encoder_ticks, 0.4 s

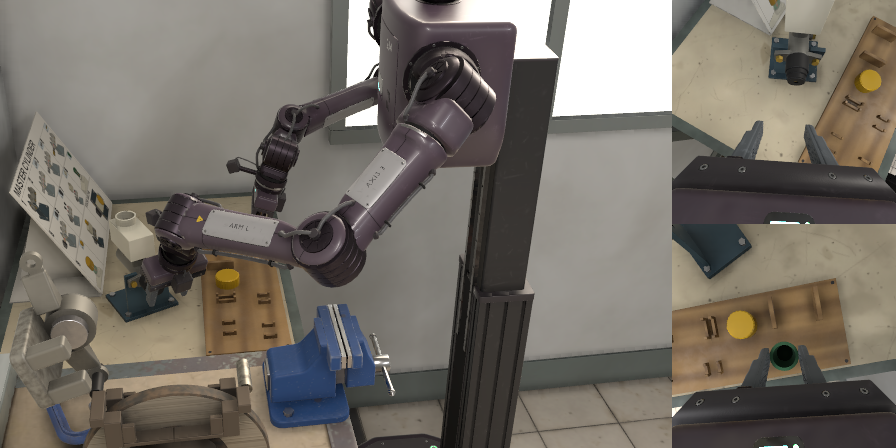R joints -18 43 -14 114 -44 -56 -98, 374 -256 891, 32 -1 -95, -6 -100 -1, 38. L joints 46 27 -62 76 -56 -23 50, 546 28 930, 21 -42 -88, -89 -46 0, 56. Torso joints 893. Base. Camera 422 1439 1880, -12 -86 -49, -99 13 2
1847,2541,1893,3350,1547,1406,929,38,2567,2354,1341,2917,1414,1787,2619,56,893,0,0,2048

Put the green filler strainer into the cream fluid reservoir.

2057,2387,1959,3291,1135,1305,1144,28,2568,2353,1341,2917,1413,1787,2619,56,893,0,0,2048
